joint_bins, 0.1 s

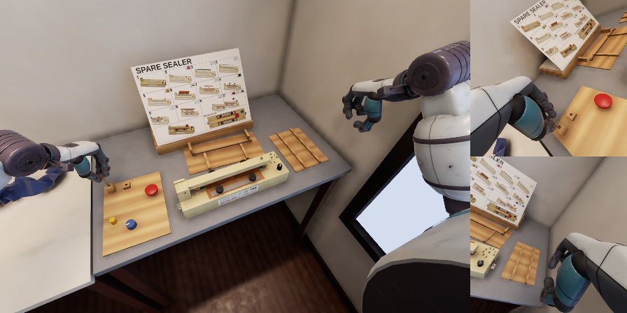R joints 10 43 38 129 46 -100 14, 471 -558 1081, 0 -1 -100, 97 -25 1, 10, tips 24 37 133, 26 80 136, 9 55 92. L joints 77 54 -74 103 59 -51 22, 723 199 928, -1 0 -100, -86 50 1, 4, tips 22 -45 153, 34 -68 154, 8 -70 154. Torso joints 525. Base. Head -24 48. Camera 153 -32 1497, 61 -27 -75, -41 -91 0

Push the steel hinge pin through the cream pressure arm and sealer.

128 128 128 128 128 128 128 22 128 128 128 128 128 128 128 128 128 128 128 128 128 128 127 128 0 128 127 127 128 129 127 128 129 127 128 128 128 128 128 128
